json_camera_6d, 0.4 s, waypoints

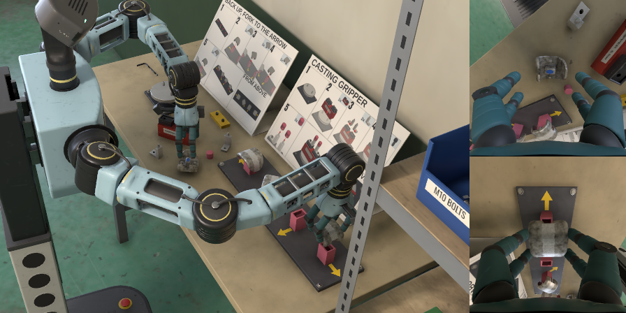R 224 170 1521, -6 71 70, -87 31 -39, 51, tips 18 -33 130, 19 35 131, -19 34 131, -19 -31 131. L -132 -37 1797, 0 80 60, 4 -59 80, 81, tips 19 49 131, 19 -48 131, -19 -49 131, -19 49 131. Base. Camera 2116, 3 -76 -65
{"right": {"position": [0.224, 0.170, 1.521], "rotation": [0.496, 0.633, -0.594, -0.866, 0.313, -0.390], "gripper": 0.051, "thumb": [0.018, -0.033, 0.130], "index": [0.019, 0.035, 0.131], "middle": [-0.019, 0.034, 0.131], "ring": [-0.019, -0.031, 0.131]}, "left": {"position": [-0.132, -0.037, 1.797], "rotation": [-0.999, -0.025, 0.035, 0.043, -0.595, 0.803], "gripper": 0.081, "thumb": [0.019, 0.049, 0.131], "index": [0.019, -0.048, 0.131], "middle": [-0.019, -0.049, 0.131], "ring": [-0.019, 0.049, 0.131]}, "base": [0.000, 0.000, 0.000]}

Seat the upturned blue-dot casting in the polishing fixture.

{"right": {"position": [0.230, 0.196, 1.537], "rotation": [0.485, 0.584, -0.651, -0.874, 0.302, -0.380], "gripper": 0.036, "thumb": [0.018, -0.010, 0.124], "index": [0.019, -0.002, 0.119], "middle": [-0.019, -0.003, 0.118], "ring": [-0.019, 0.004, 0.117]}, "left": {"position": [-0.135, -0.014, 1.817], "rotation": [-0.999, -0.042, 0.011, 0.036, -0.650, 0.759], "gripper": 0.081, "thumb": [0.019, 0.049, 0.131], "index": [0.019, -0.048, 0.131], "middle": [-0.019, -0.049, 0.131], "ring": [-0.019, 0.049, 0.131]}, "base": [0.000, 0.000, 0.000]}
